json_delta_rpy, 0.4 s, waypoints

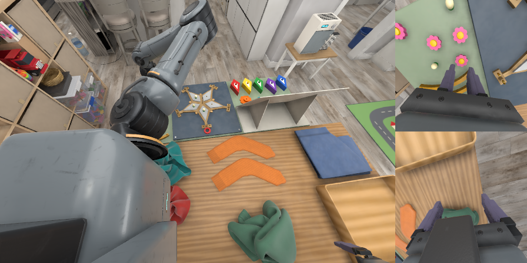R 628 -159 147, 14 2 -99, -2 -100 -2, 94. L -29 631 67, 0 0 -100, 90 -44 0, 30. Base. Head 86 63. Camera 165 63 706, 3 45 -89, 100 -7 0

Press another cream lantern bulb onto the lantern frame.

{"right": {"position": {"x": -0.1, "y": 0.1, "z": -0.4}, "rotation": {"roll": -0.1, "pitch": 0.0, "yaw": 0.0}}, "left": {"position": {"x": -78.4, "y": 13.8, "z": -14.5}}, "base": {"forward": 0.1, "left": -0.1, "turn_left": 0.0}}
